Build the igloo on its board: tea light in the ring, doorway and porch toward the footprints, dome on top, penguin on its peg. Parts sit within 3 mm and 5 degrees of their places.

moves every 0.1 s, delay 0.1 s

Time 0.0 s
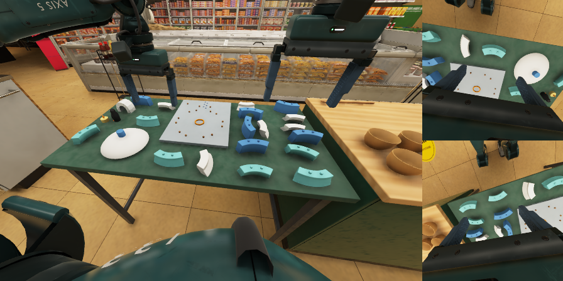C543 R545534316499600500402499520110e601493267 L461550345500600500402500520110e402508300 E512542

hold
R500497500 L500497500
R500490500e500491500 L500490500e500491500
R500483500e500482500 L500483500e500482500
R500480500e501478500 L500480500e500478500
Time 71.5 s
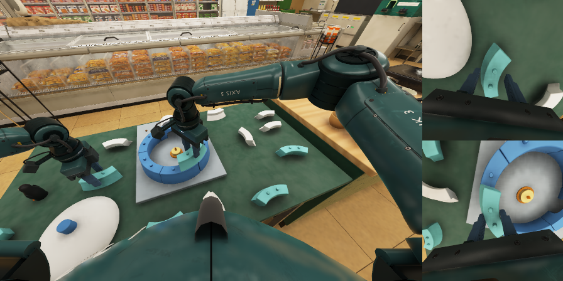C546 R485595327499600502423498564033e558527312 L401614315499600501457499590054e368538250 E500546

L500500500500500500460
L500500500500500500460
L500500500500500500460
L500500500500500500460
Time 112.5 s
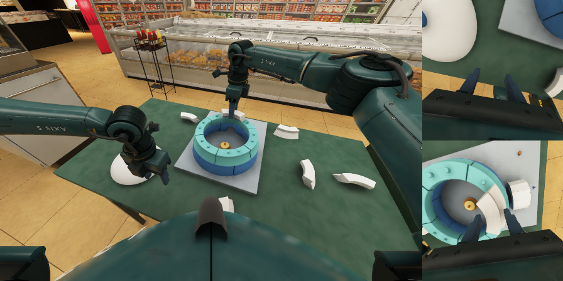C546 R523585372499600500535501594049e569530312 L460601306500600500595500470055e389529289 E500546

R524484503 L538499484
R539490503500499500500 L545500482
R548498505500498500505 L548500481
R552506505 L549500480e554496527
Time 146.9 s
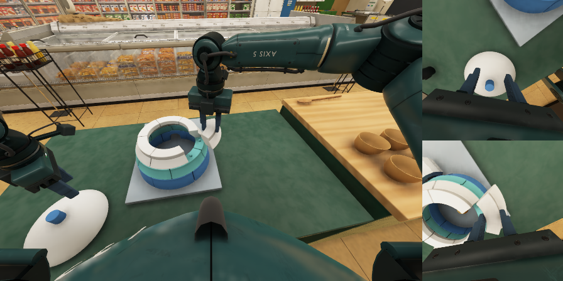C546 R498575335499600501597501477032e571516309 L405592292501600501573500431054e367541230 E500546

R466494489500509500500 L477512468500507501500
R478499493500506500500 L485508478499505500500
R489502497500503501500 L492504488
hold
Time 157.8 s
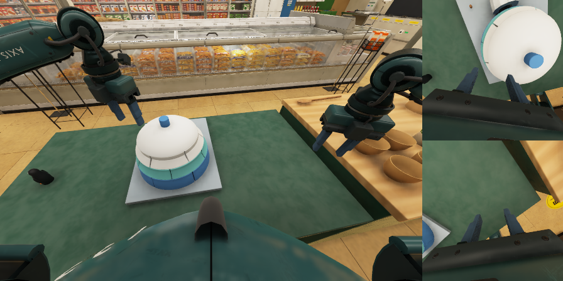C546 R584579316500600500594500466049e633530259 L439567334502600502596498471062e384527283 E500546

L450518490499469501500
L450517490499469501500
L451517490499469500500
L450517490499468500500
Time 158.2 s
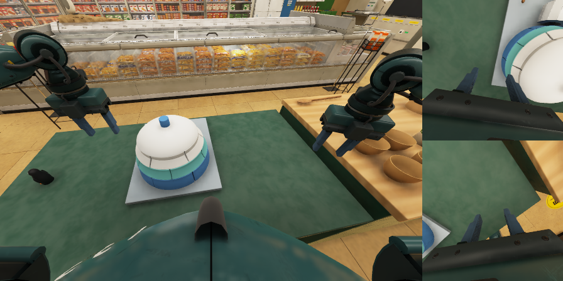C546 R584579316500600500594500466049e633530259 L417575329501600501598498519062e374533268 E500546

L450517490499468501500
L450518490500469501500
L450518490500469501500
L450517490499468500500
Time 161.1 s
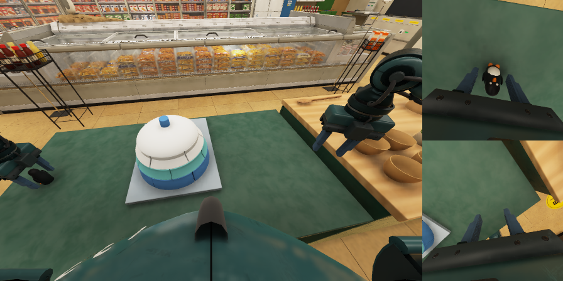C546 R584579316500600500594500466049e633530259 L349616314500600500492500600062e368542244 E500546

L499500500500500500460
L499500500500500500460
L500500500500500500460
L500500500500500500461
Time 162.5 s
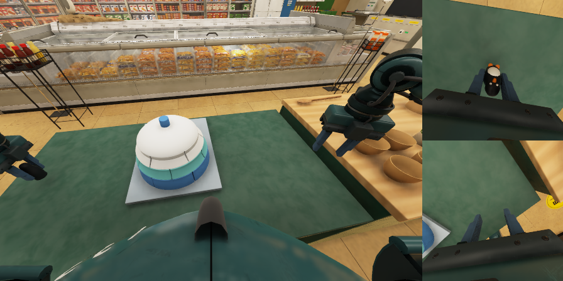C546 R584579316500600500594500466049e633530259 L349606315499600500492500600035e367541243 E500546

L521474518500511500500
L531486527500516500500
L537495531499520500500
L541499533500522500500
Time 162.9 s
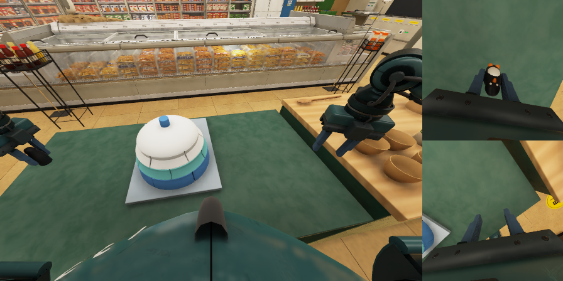C546 R584579316500600500594500466049e633530259 L359596323499600500511500599035e368540247 E500546

L542500534500522500500e508498534
L541500534500522500500e510498535
L541500535500522499500e513499536
L541501535500522499500e516500537
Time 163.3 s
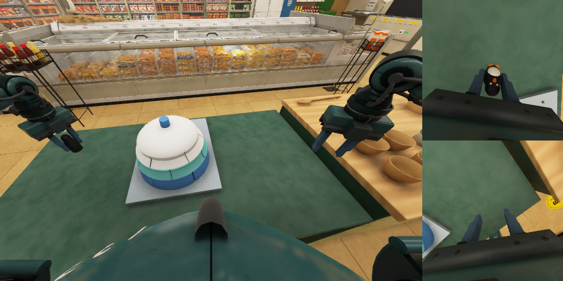C546 R584579316500600500594500466049e633530259 L377597338499600500543500590035e372540262 E500546

L542499535501522500500e518499537
L542500534501522500500e521500536
L541500534500522500500e525500537
L541500534500522500500
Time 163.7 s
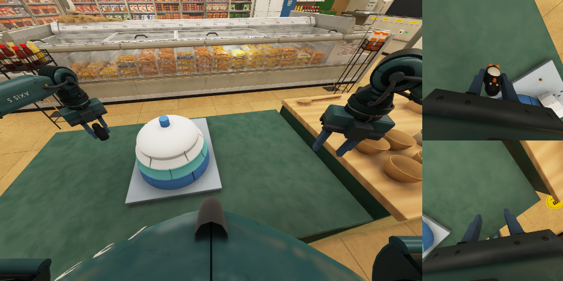C546 R584579316500600500594500466049e633530259 L395596353500600500570500571035e380540278 E500546

L541500535501522500500
L541501535501522500500
L540505533501522500500
L538510532501521500500
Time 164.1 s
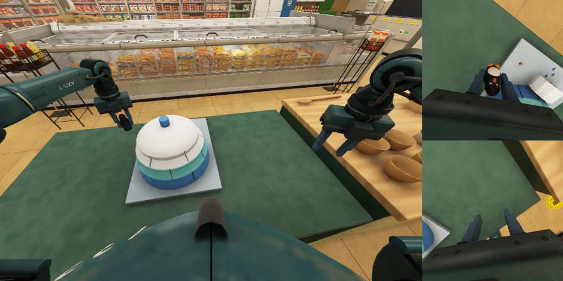C546 R584579316500600500594500466049e633530259 L413597368500600500590500544035e394540294 E500546

L533517528500517500500
L528521523500514500500
L519518516501510500500
L510511509501506500500
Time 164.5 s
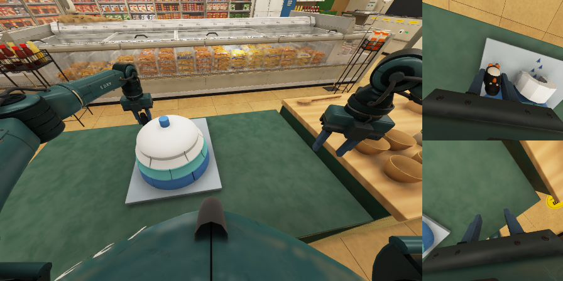C546 R584579316500600500594500466049e633530259 L426605379500600499598500521035e411544305 E500546

L504505503
hold
hold
hold
hold
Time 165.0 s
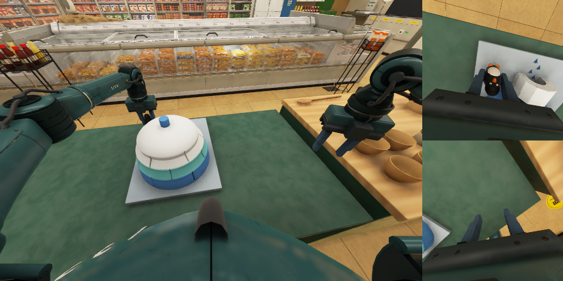C546 R584579316500600500594500466049e633530259 L428607381500600500598500517035e416545307 E500546

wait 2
L499502500
L499504500
L500507500
L500509500499500500500
L500510500
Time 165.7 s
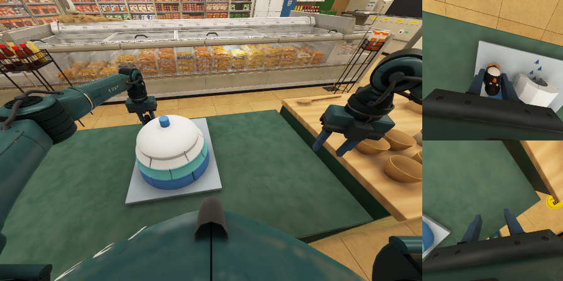C546 R584579316500600500594500466049e633530259 L428608381500600500598500517035e416546307 E500546

L500508500
L499506500
L500505500
L500504500
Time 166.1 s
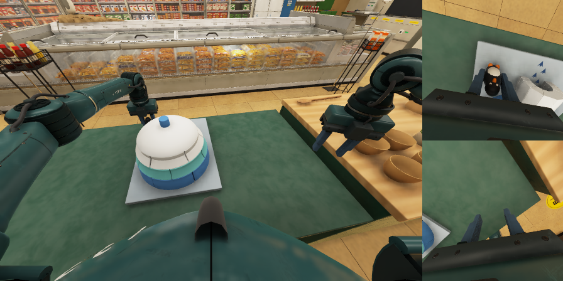C546 R584579316500600500594500466049e633530259 L428612381500600499598500517035e417548308 E500546

L500503500
hold
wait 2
L500500500
hold
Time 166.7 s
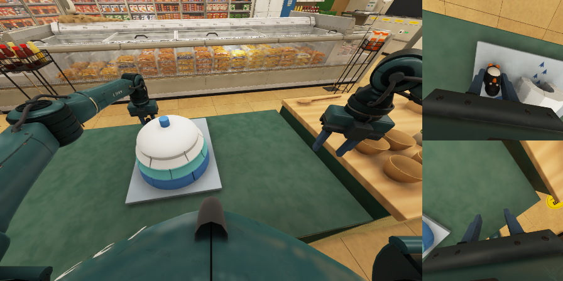C546 R584579316500600500594500466049e633530259 L428612381500600499598500518035e417548308 E500546

hold
hold
L500501500500500500517
hold
hold
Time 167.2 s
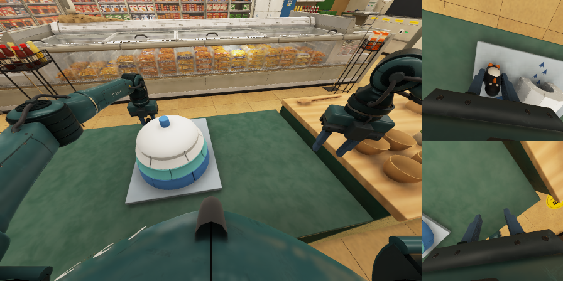C546 R584579316500600500594500466049e633530259 L428612381500600499598500517040e417548308 E500546

hold
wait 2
L500499500
L500497500
L500489500
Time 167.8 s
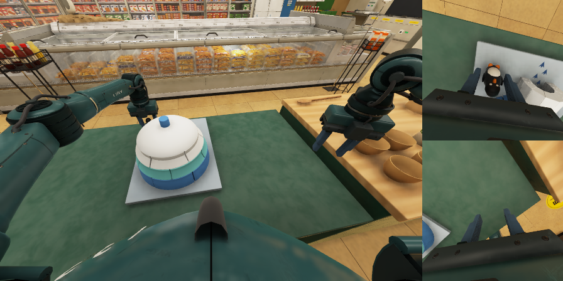C546 R584579316500600500594500466049e633530259 L428613381500600499598500517052e417548308 E500546

L500475499
L500462496
L501454489
L502450482
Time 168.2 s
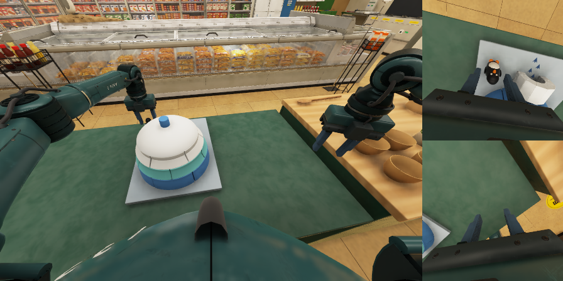C546 R584579316500600500594500466049e633530259 L428603380500600499598500517052e414543307 E500546

L502450477
L502452474499500500528
L502456475
L502462479
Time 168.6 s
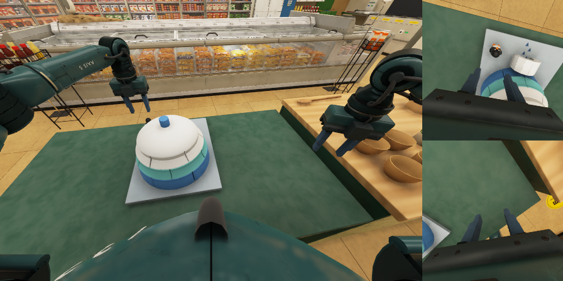C546 R584579316500600500594500466049e633530259 L429581371500600500598500517054e404534301 E500546

L502475486
L501487492
hold
L500499499
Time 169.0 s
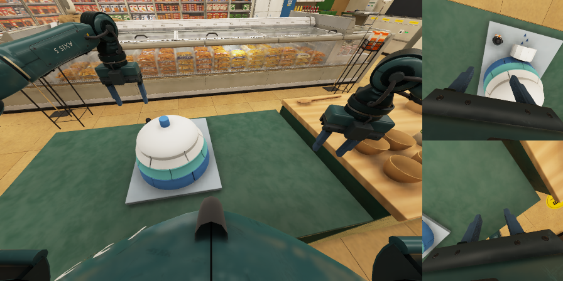C546 R584579316500600500594500466049e633530259 L429570365500600499598500517080e400529298 E500546

hold
hold
hold
hold
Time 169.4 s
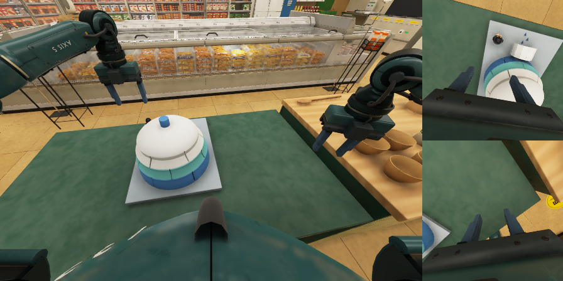C546 R584579316500600500594500466049e633530259 L429569364500600499598500517080e400529298 E500546

hold
hold
hold
hold
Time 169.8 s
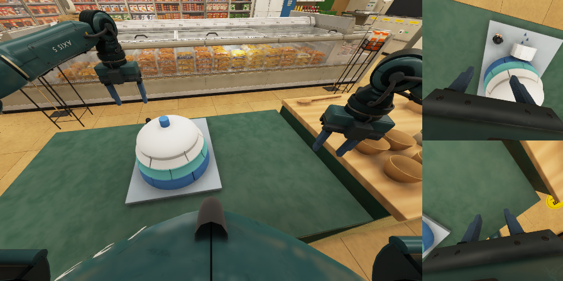C546 R584579316500600500594500466049e633530259 L430569364500600499598500517080e400529298 E500546

done
